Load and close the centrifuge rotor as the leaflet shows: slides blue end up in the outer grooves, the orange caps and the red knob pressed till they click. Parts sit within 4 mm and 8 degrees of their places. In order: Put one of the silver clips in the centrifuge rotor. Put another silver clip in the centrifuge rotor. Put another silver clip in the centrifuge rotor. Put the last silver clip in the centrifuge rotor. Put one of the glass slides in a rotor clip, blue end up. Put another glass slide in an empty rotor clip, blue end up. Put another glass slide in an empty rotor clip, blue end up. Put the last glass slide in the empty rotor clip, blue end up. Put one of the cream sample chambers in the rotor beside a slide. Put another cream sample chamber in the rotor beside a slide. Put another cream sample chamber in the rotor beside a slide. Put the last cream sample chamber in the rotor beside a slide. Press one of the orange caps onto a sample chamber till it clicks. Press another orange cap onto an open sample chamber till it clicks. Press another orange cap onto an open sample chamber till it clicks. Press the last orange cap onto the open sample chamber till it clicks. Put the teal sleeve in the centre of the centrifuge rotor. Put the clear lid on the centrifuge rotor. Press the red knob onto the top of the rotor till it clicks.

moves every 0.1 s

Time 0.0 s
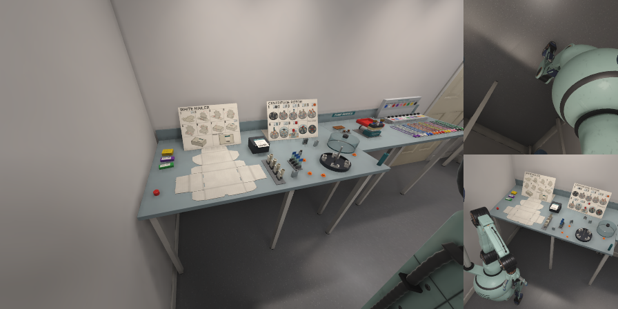C536 R627593235499600500406499466142t500418647i571541647m429541647e547510260 E480536

hold
E501510
E505533
E508557
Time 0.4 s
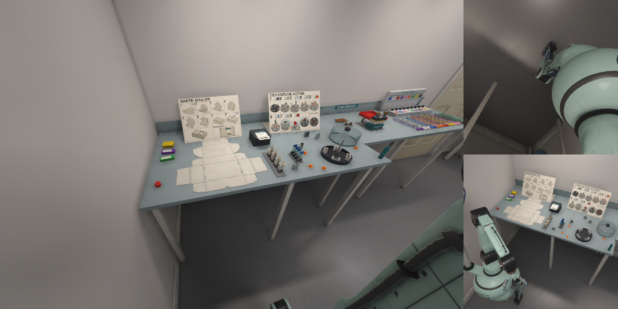C540 R628592235499600500406499467142t500418647i571541647m429541647e547508260 E481540

E510568
E508556
hold
hold
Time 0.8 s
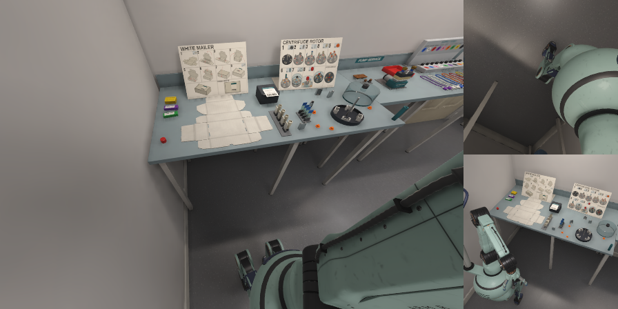C553 R628588234499600500405499470142t500418647i571541647m429541647e548504262 E483553

hold
hold
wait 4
B501498500
B502495500
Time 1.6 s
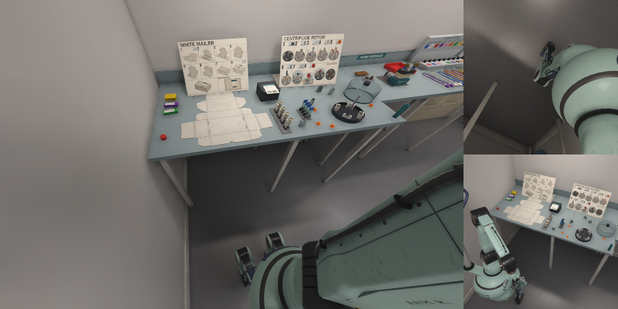C553 R628587234500600500405500470142t500418647i571541647m429541647e548504262 E483553

B502492500
B503490500
B503489500
B504487500
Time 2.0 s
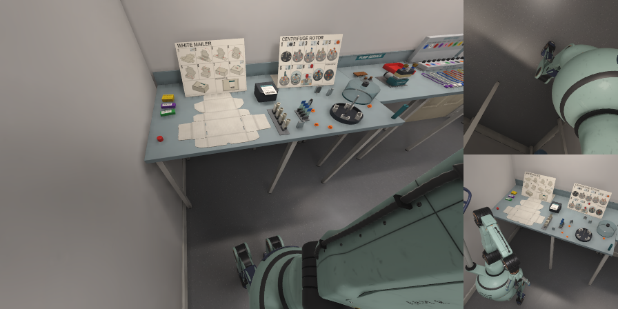C553 R628587234500600500405500470142t500418647i571541647m429541647e548504261 E483553

B505484500
B506482500
B506480500
B506478500
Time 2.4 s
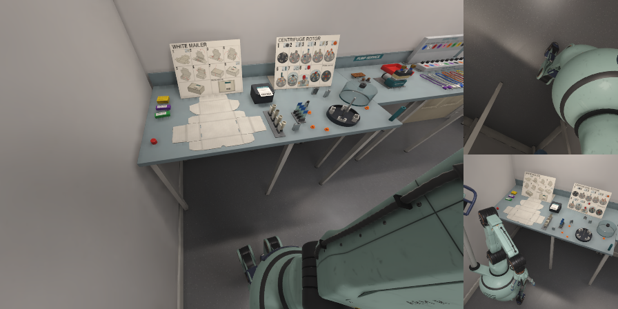C553 R628587234500600500404500470142t500418647i571541647m429541647e547504261 E483553

B507476500
B508474500
B509473500
B509471500
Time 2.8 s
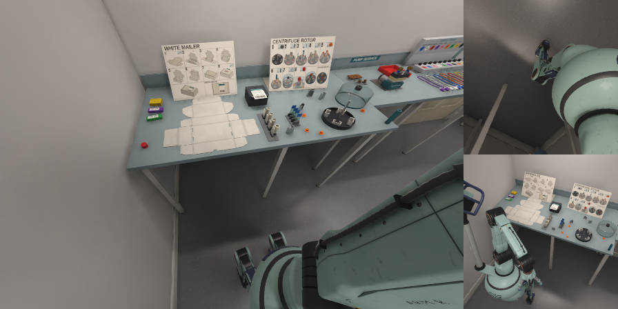C553 R628588234499600500405500470142t500418647i571541647m429541647e548504262 E483553

B509470500
B510468500
B511466500
B511465500
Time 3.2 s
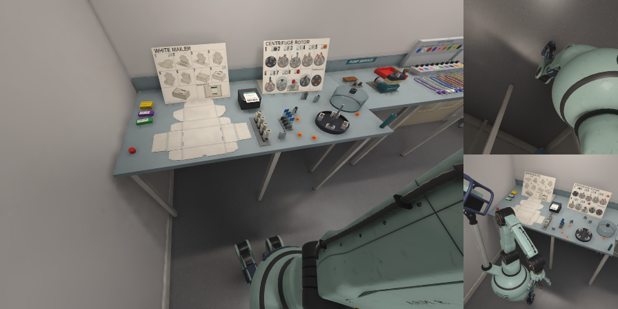C553 R628588234500600500405500470142t500418647i571541647m429541647e547504261 E483553

B511464500
B511463500
B511462501
B512462501
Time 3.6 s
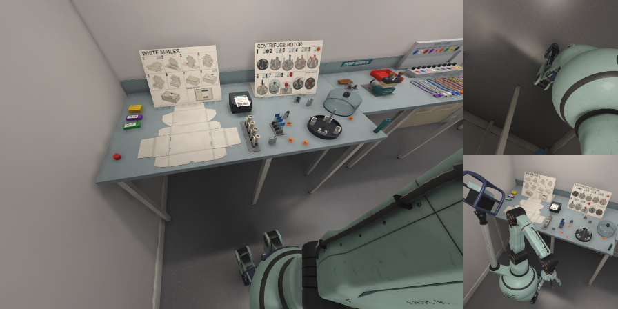C553 R628588234500600500405500470142t500418647i571541647m429541647e548504262 E483553

B512462500
B512461500
B512460500
B512460500
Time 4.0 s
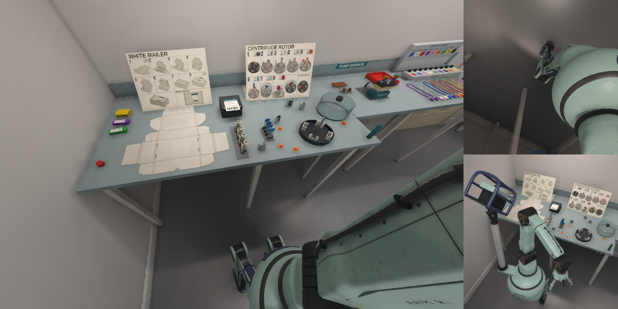C553 R628588234500600500404500470142t500418647i571541647m429541647e548504262 E483553

B513459500
B512460500
B512461500
B512460500
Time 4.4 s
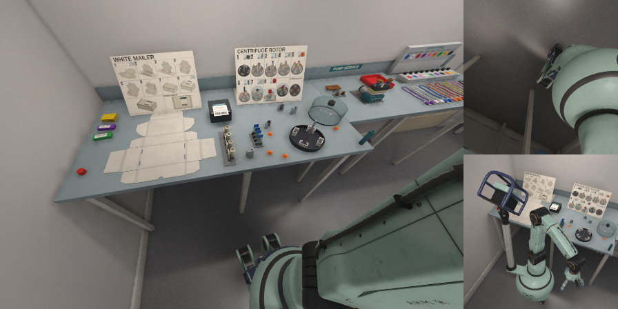C553 R628588234500600500405500470142t500418647i571541647m429541647e547504261 E483553

B512461500
B512462500
B512462500
B511463500
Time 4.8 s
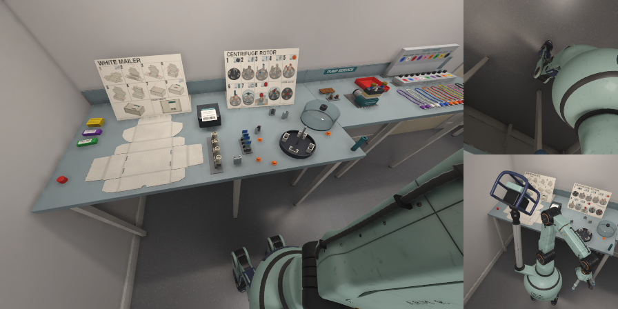C553 R628588234500600500404499470142t500418647i571541647m429541647e547504260 E483553

B511464500
B511465500
B510467500
B510468500
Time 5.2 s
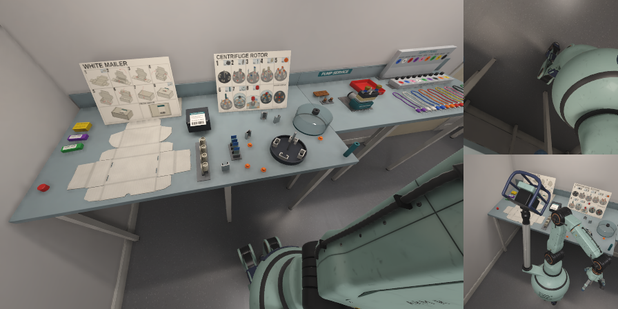C553 R628588234500600500405499470142t500418647i571541647m429541647e547504261 E483553

B510469500
B509471500
B508473500
B508474500
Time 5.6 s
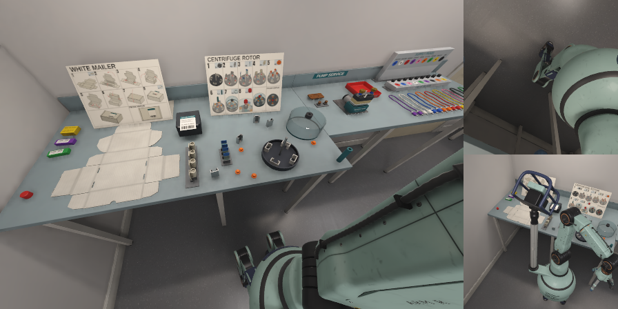C553 R628588234499600500405499470142t500418647i571541647m429541647e547504261 E483553

B507476500
B507478500
B506480500
B505483500
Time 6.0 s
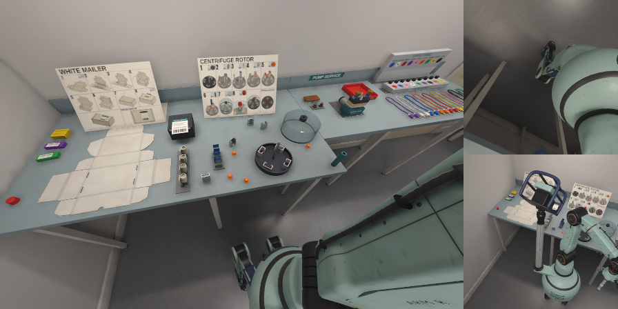C553 R627588234499600500405499470142t500418647i571541647m429541647e547504261 E483553

B505485501
B504486501
B504488500
B503491499
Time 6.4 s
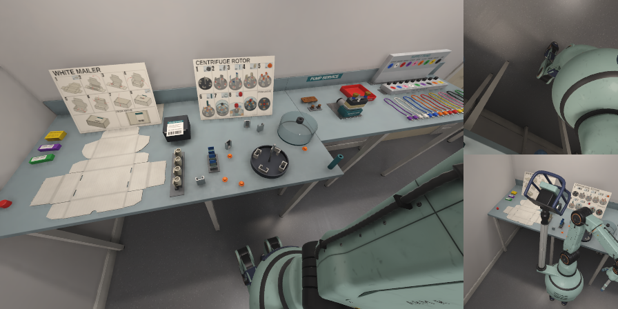C553 R627588234499600500405499470142t500418647i571541647m429541647e548504261 E483553

B502493500
B501495500
hold
hold
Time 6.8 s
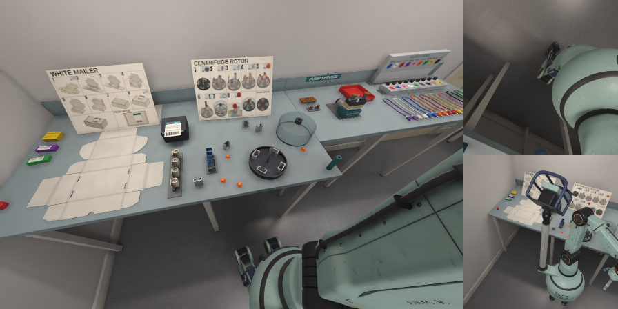C553 R627588234499600500405499470142t500418647i571541647m429541647e548504262 E483553

hold
R499500511500497500500t500507500i494497500m506497500
R499501526500494500500t500512500i490494500m510494500
R498502543500491500500t500511500i490494500m510494500
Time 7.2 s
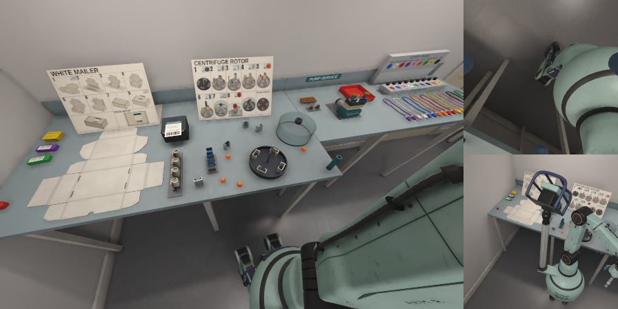C553 R627588241499600499406499465129t500428647i563536647m437536647e546504262 E483553

R496502555500488500500t500509499i491495499m509495499
R494502563501485500500t500506500i491495500m509495500
R491503566501484500500t500505500i490495500m510495500
R489503566501484500500t500505500i490494500m510494500
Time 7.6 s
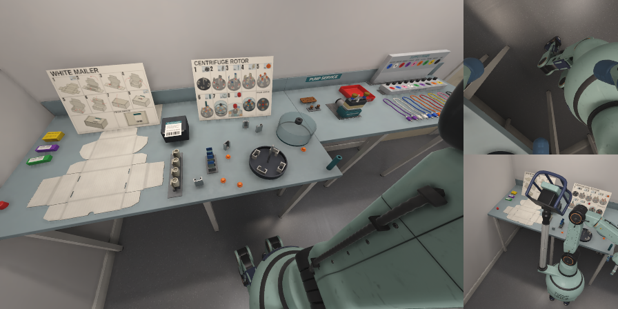C553 R624589268500600498417499445106t500436647i551530647m449530647e541505262 E483553

R487503565502484500500t500507500i490494500m510494500
R485503565502484500500t500508500i490494500m510494500
R483504564501484500500t500508500i490494500m510494500
R481504562501484501500t500508500i490494500m510494500
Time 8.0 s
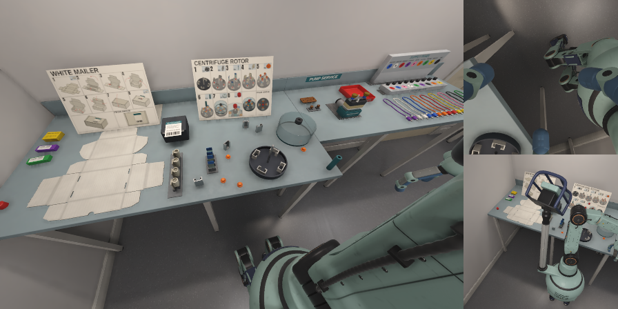C553 R617591296500600498432499426080t500446647i539523647m461523647e541504261 E483553

R479505563502484501500t500509500i490494500m510494500
R477505561502484501500t500508500i491495500m509495500
R474505561502483500500t500511500i495497500m505497500
R471506560501483500500t500512500i497498500m503498500
